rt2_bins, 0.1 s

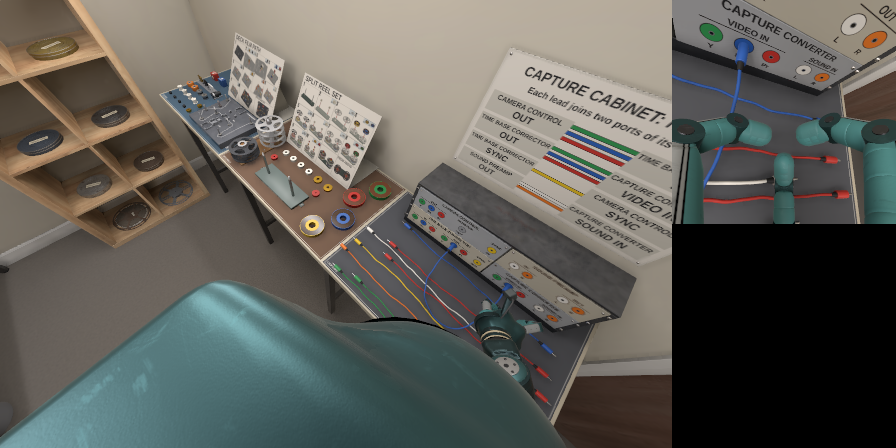R 489 -199 945, 71 -36 -61, -38 -92 10, 25, tips 0 -21 136, 18 10 136, -18 10 136. Base. Camera 80 49 1614, 40 37 -84, 68 -73 0

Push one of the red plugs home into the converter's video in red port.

0 122 114 129 146 139 105 211 128 128 128 128 128 128 128 128 128 128 128 128
